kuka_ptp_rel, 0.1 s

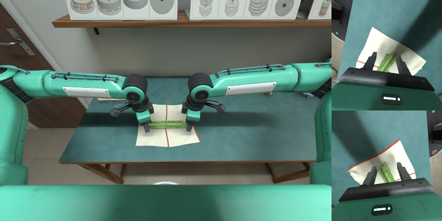R joints 97 37 -100 126 91 -82 11, 433 -110 842, 0 0 -100, -98 22 0, 60. L joints 91 35 -93 126 88 -86 21, 427 92 843, 1 -1 -100, 94 34 0, 58. Torso joints 507. Base. Head 0 50. Camera 132 0 1293, 64 0 -77, 0 -100 0

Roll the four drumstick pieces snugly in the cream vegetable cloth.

R: PTP_REL {A1 -0.26, A2 -0.06, A3 -0.07, A4 1.07, A5 -0.39, A6 0.06, A7 -2.58}
R: GRIP(56.9)
L: PTP_REL {A1 -0.24, A2 -0.05, A3 -0.18, A4 1.23, A5 -0.43, A6 0.10, A7 -1.88}
